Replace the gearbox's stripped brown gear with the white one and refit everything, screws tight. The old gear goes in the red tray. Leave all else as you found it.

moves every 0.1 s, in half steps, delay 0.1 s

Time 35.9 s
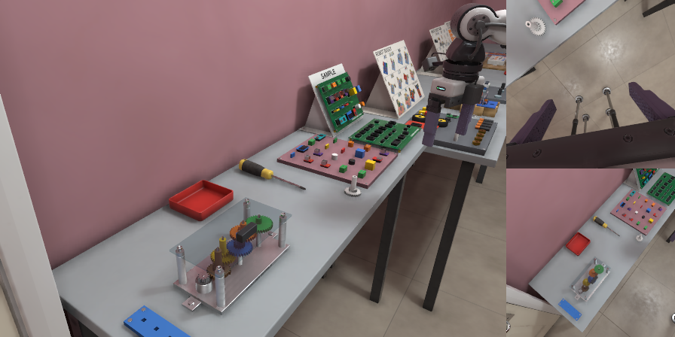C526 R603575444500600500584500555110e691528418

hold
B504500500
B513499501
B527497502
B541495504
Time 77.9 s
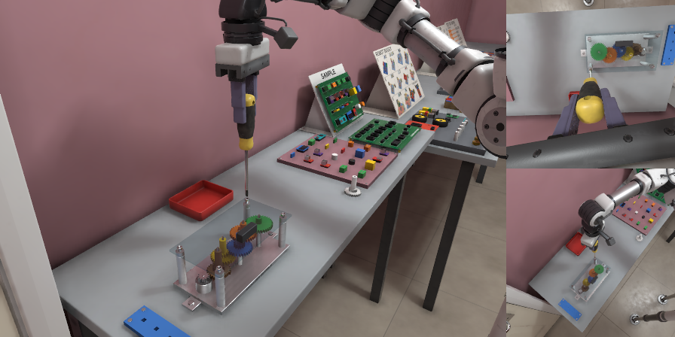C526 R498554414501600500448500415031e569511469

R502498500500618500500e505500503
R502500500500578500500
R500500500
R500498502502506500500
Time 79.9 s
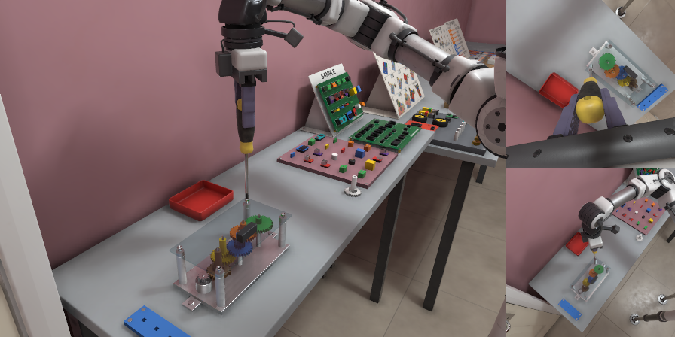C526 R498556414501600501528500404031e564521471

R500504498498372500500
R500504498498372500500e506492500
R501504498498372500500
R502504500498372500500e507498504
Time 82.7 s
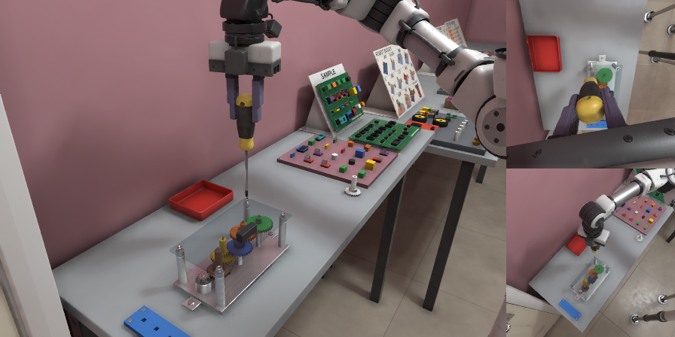C526 R498554414501600501588500453031e568512469

R500500502502626500500e498502500
R500498502502626500500e500500500
R500500502500626502500e500504502
R500500502500626502500e501506504
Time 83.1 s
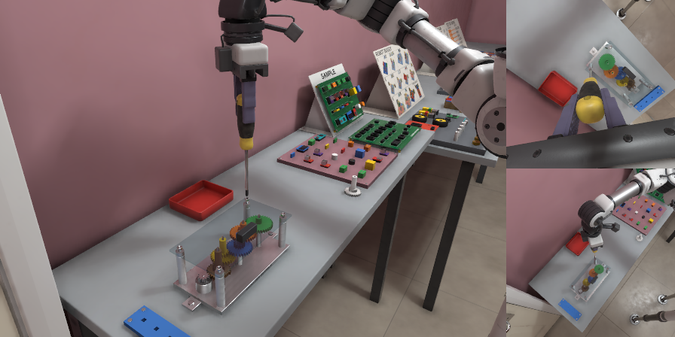C526 R498554414501600500532500405031e568512469

R500500502500626500500e504498501
R500500502500626500500e506492499
R500500502502626500500e502500501
R502498501502626500500e502500501
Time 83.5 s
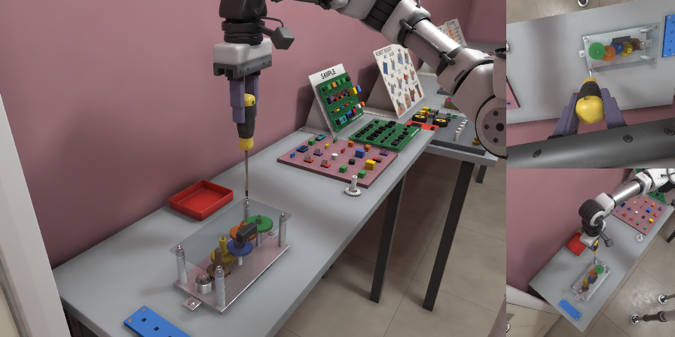C526 R498554414501600499448500415031e569511469

R502500500500600500500e502502501
R502500500500554500500
hold
R500498500500502500500
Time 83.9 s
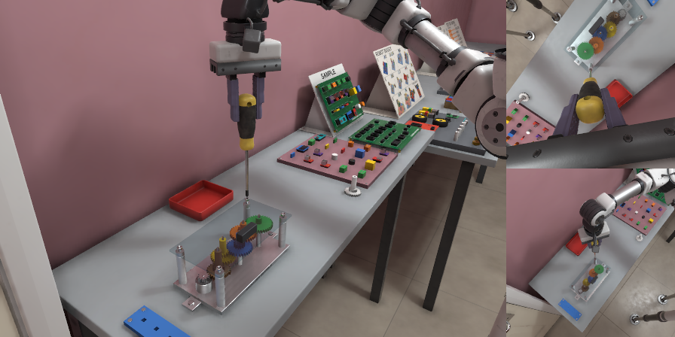C526 R498554414500600499406500465031e570511470

hold
R498500500
R498504500
R498508500
R500510500
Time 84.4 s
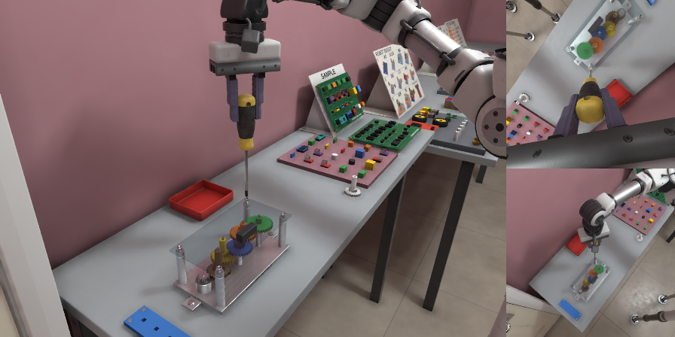C526 R498554414500600499406500466031e570511470

R500510500500494500500
R500508500500452500500
R498504499500406500500
R498504499500378500500e475548508
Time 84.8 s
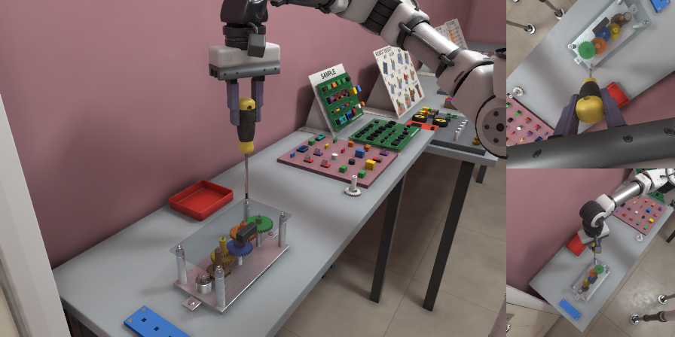C526 R498556414500600499415500448031e569513470

R498504499498372500500
R498504500498372500500e486526503
R498504499498372500500e492514500
R500504498498372500500e500498498
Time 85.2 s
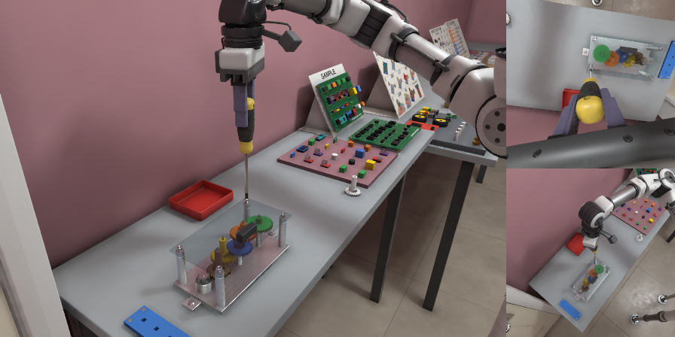C526 R498556414501600500485500401031e565521471

R500504498498370500500e498502499
R500504498498370500500e502494500
R500504498498370500500e498504500
R501504498498372500500e500504502
